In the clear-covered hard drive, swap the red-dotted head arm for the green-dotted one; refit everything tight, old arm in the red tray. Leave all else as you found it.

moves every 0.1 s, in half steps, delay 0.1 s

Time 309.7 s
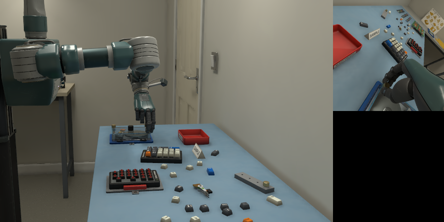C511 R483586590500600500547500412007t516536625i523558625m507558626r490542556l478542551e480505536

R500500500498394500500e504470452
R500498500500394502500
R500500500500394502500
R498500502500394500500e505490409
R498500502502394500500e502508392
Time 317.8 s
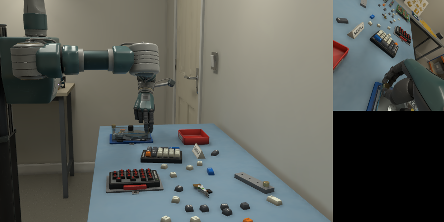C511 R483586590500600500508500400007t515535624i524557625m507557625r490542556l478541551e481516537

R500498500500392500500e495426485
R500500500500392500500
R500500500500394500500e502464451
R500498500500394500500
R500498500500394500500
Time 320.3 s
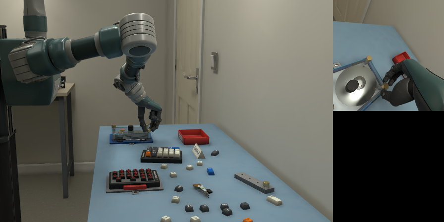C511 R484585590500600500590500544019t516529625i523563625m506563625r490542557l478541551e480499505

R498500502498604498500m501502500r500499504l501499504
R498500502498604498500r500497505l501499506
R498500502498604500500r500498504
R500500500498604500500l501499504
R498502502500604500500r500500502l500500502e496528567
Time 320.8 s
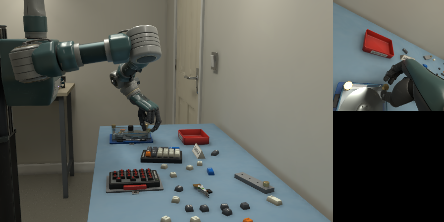C511 R484585590500600500587500452021t515529625i523564625m507565625r490539564l479539558e482506527

R498502502500604500500e491506563
R498500502500604500500r500501501
R500498502500604500500r500501501e499542524
R500500502500604500500r500501501
R500500500500602500500
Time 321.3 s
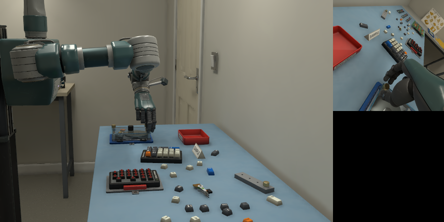C511 R483585590500600500518500402021t515529625i523564625m507565625r490540565l478539559e481511537

R498500500500602498500
R498500498500604498500
R498500500500604498500
R498500500502602498500
R498500500502602500500
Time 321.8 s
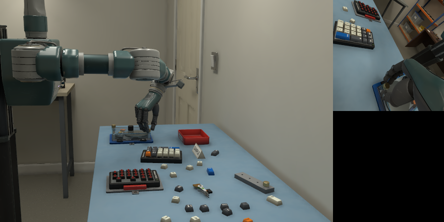C511 R483585590500600499429500429021t515529625i523564625m507565625r490540566l478539559e482520534

R498500498502604500500
R498500500500604498500e507478430
R496500499500602498500
R496498499502602498500
R496500499502604500500
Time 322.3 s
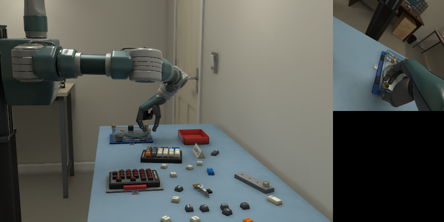C511 R484585590500600499404500527021t515529625i523565625m507565625r490540566l478539559e483519511

R498500500502604498500
R496502501500604498500
R494500501502600498500
R494500501502582498500e483446454
R496500501502558498500
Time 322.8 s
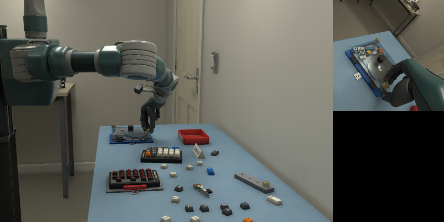C511 R484585589500600500457500590021t515529625i523565625m507565625r490540566l478539559e480514494

R495500503502532500500
R496500501
R498500500
hold
Rt500504500i501497500m500497500
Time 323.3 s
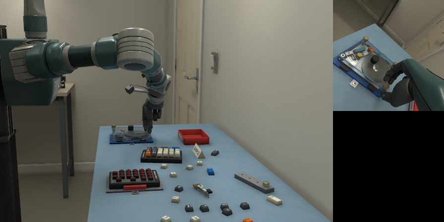C511 R484586589499600500476499597021t515529625i523565625m507565625r490540566l478539559e478507491

R498500502498498498500t500506500i501495500m500495500
R498500502498496498500m500495500
R498500502500494500500t500505500i500495500m500495500
R498500502500492500500i500495500m500495500
R498500502500486500500t500500499i500495500m500499500
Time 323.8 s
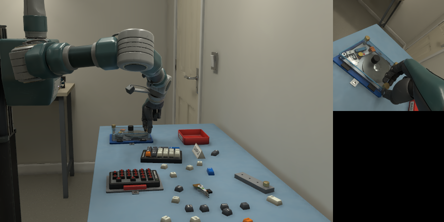C511 R484586589500600500472500596010t515534625i524559626m507559626r490540566l478539559e478508491

R498500502498476500500t500504499i499498499m500498499
R498502502498458500500t501511496i498497498m499496497r500500498l501500499
R500500502500440500500t501515496i498495498m499494497r500500497l501500497
R500500502500418500500t500511497i499495498m500495498
R500500502498402500500t500511497i499494498m500495498r500500497
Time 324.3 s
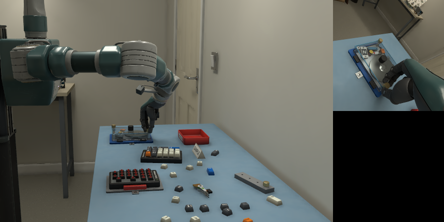C511 R484586589500600500439500579007t516536624i524559626m506558625r490540564l479539558e480514494

R499500504498396500500t499512496i499492497m500494497r500500497l501500498
R499500504498394500500t499513495m500493497l501500498
R500498502498392500500r500500497l500500498
R500498502498392500500l500500498
R500498502498394500500r500501497l500500498e494486589
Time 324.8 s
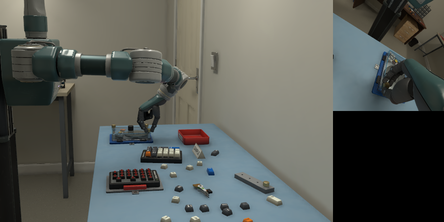C511 R484586590500600500401500483007t516536624i524558625m507558625r490540559l479540554e483520522

R500498502498394500500
R500498502498394498500t499513496l500501498
R500498500498394498500
R500498500498392498500r499501499e493494533
R500498500498392500500t499511496i498494498m499494497l500501499e496504518
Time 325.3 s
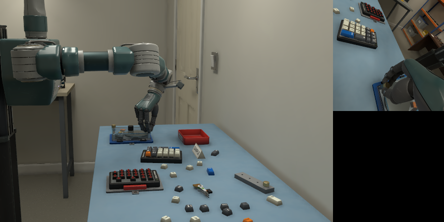C511 R483586590500600500451500413007t515536624i524557625m507559625r490541557l479540552e481516536

R500498500498394500500t499509497i498495499m499494498
R500500498500394500500t500511496i498495498m500494497r500501499l500501499e502488490
R498498500500394500500t501513496i499495498m500493497
R498498500500394500500t501514496i499494498r500502499
R498500498500394500500t501514495
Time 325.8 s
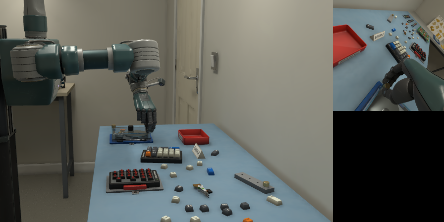C511 R483586590500600500547500412007t515535624i523557625m506558625r490542556l478542551e481514536

R500498498500396500500i499495498
R500498498500396500500
R498500498500394500500
R498500500500394500500
R500498500500394500500
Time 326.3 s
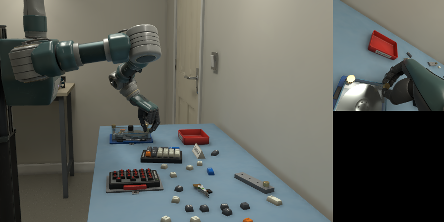C511 R483586590500600500600500491007t515535624i524556625m506557625r490543556l478542551e482504522

R500498500500394500500
R500498500502396500500
R500498500502406502500
R500498502502418502500e481468455
R500498502502440500500t498514495
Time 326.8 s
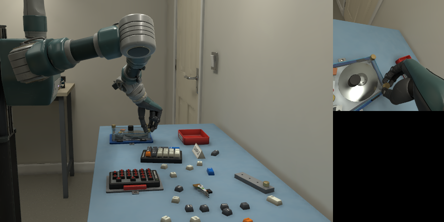C511 R483586589500600499566501575007t516536624i524557625m506558625r490543556l478542551e479498499

R500498502502462500500
R500498502502480502500t498512497i499495499m500495498
Rt498510497i499496499m500496498
Rt498512497m500495498
Rt498510497m500496499
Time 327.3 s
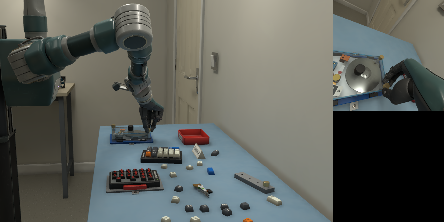C511 R483585589500600500545500590007t515535624i524557625m506558625r490543556l478542551e476492497

Rt499508498i499497499m500497499
R499498504500504500500t500503499i500499499m500499499
R500498502500506500500t500499500i500501500m500500499
R500498502500510500500t500499500i500502500m500501500
R498498502500518500500t500499499i500502500m500502500
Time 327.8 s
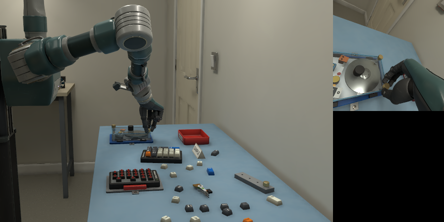C511 R484585589500600500548500588010t515533625i524558625m506559625r490543556l478542551e477493496

R498498502498536498500t500498499i500503500m500503500
R498498502498558498500t500495499i500505500m500506500r500499501l500499501e513524517
R498500502500580500500t500496500i500505500r500499502
R497500503500596500500m500503500r500498506l501498505
R497500503498602500500r500499504l501499504e518522588
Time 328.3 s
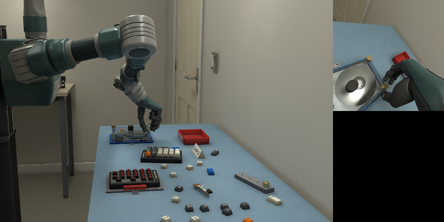C511 R484585589500600500585500553020t515529624i524564625m506565625r490542557l478541552e479499500

R498500502498604498500r500499507l501498504
R500500502498604498500r500499505l500499505
R498502502498604500500
R498502502498604500500e498528577
R498500502498604500500r500500501e493514570
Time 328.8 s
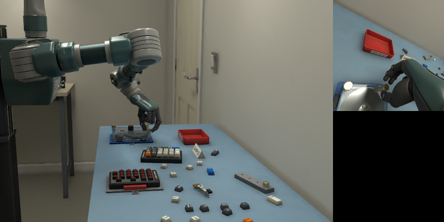C511 R484585590500600500592500460021t515528624i524565625m506565625r490540565l478539559e482506523

R498500502500604500500e488496565
R498500502500604500500l501500500
R500498502500604498500e499538526
R500500502500604500500e502562509
R500502500500602500500
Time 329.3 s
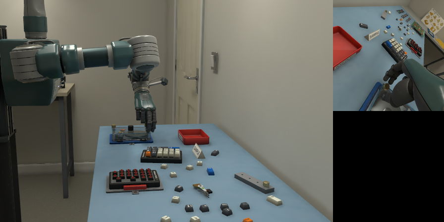C511 R483585590500600500518500402021t515528624i524565625m506565625r490540566l479539559e481511537

R498500500500602500500e500514500
R498498500500602498500
R498500500500604498500
R498504498502604498500
R500498498502604498500
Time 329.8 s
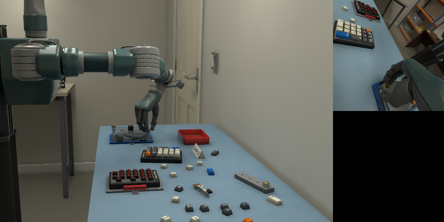C511 R483585590500600500429500429021t515528624i524565625m506565625r490540566l479539559e482518535

R498500500500602500500
R496498499500602500500
R496500499502604498500
R496500499502604498500
R496500499502602498500
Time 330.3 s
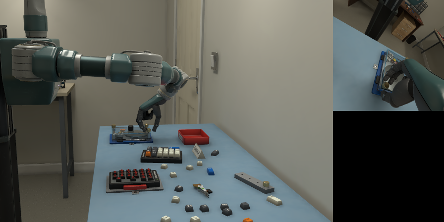C511 R484585590500600500402500518021t515528624i524565625m506565625r490540566l479539559e483522516

R496498499502602498500
R496500499500604498500
R496502501500600500500
R495500503502582498500e485396472
R495500503502560498500
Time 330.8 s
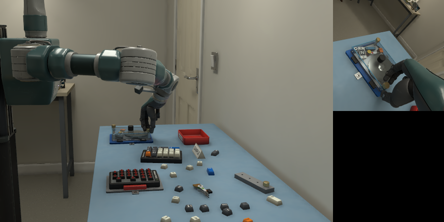C511 R484586589499600499457500590021t515528624i524565625m506565625r490540566l479539559e480518493

R498498502502532498500
R496500501502510500500
hold
hold
R496500501
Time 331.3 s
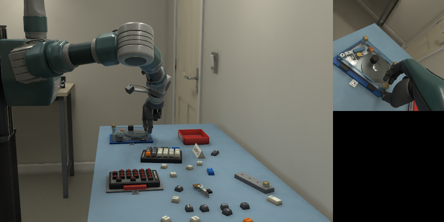C511 R484585589500600500476500597021t515528624i524565625m506565625r490540566l479539559e478504492

hold
hold
R496502501
hold
hold
hold
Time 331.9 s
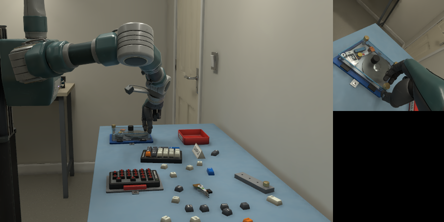C511 R483586589500600500476500597021t515528624i524565625m506565625r490540566l479539559e478504492

R498500502498498500500t500505500i500496500m500496500
hold
R498498502500494500500t500505500i500496500m500495500
R498498502500492500500t500504500i500495500m500495500
R498500502500486500500t500504500m500495500
R500500502500476500500t500501500i500495500m501500500
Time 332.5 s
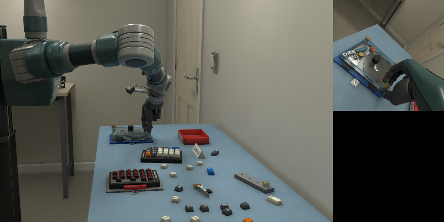C511 R483586589500600500472500596012t515533624i524560625m506560625r490540566l479539559e478505492

R500500502500458500500t500500499i500495500
R500500502498440500500t500504499i499499500m500497499
R500500502498418500500t500509497i498497498m499494498r500500498l500501499
R500500502500402500500t501514496i498495497m499492497r500500497l501500497
R500500502500396500500t501515495i498492497
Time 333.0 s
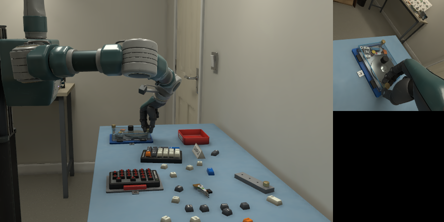C511 R483586589500600499432501573009t516534624i524558626m506559626r490540566l479539559e481514499

R500500502498394500500r500500497l501500497
R500500502498392500500t500514496m500493497r500500497l501500497
R500500502498392500500e498496596
R500500502498394498500t499513496r500500497l500500498
R500500502498394498500
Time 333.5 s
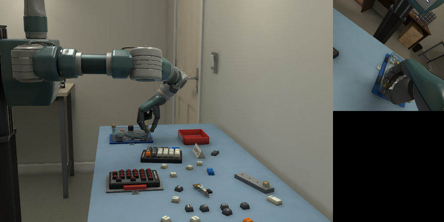C511 R483586589499600500404500474007t516536624i523557626m506558625r490540561l480539555e483518527

R500500502498394500500r500501497l500501498
R498500502498392500500
R498500502498392498500e493502531
R498500500498394498500i499493497r499501498l500501499e498514512
R498498500498394498500
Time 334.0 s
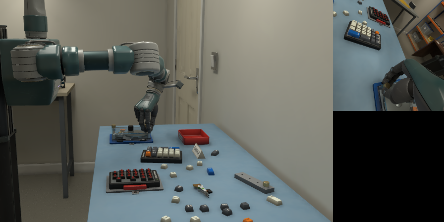C511 R483586590499600500460500408007t516536624i523557625m506558625r490541558l479540552e481516537

R498500500498394500500e498462498
R498500500500394500500t499514495r500502499l500501499e495430497
R498500500500394500500
R498498498498394500500
R498500498498394502500
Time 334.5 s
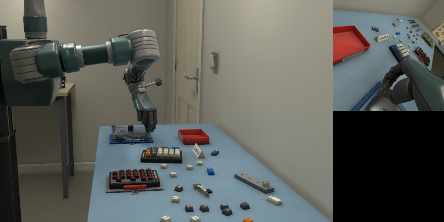C511 R483586590500600500563500423007t514535624i524556625m506558625r490543556l478542551e480504534

R498500498500394502500
R498500498500396500500
R497498497500396500500e505496407
R498498498500394502500e503512388
R498500498502394502500
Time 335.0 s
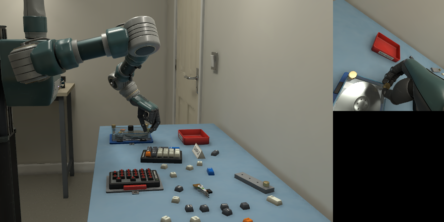C511 R483585590500600499599500511007t514535624i524556625m506558625r490543556l478542551e481500513

R498498500502396500500
R498496500502406500500
R500496500502418500500e481470453
R500498502502440500500
R500498502502462500500t502513496m500491496
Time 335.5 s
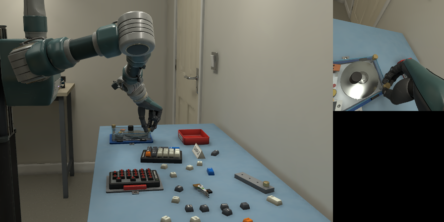C511 R483585589501600499556500583007t514536624i524556625m506559626r490543556l478542551e477494497

R500496502502482502500
R502494502t502509498i499497499m500493497
R500492502
R498492502
hold
